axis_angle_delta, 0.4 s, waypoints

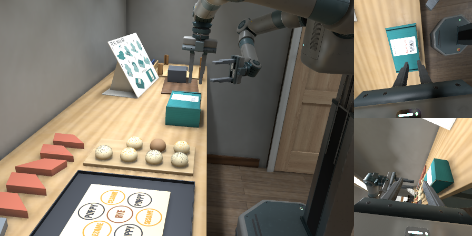R 479 -136 175, 77 63 3, 3 1 -100, 70. L 564 37 175, 4 0 -100, -100 3 -4, 30. Base. Camera 582 1232 489, 4 -93 -37, -100 -6 5

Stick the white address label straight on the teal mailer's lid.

right position: 0.0 0.0 0.0
left position: 0.1 10.6 2.5; rotation: -0.01 1.00 0.01 0.3; gripper: 6.7
base: 0.0 0.0 0.0
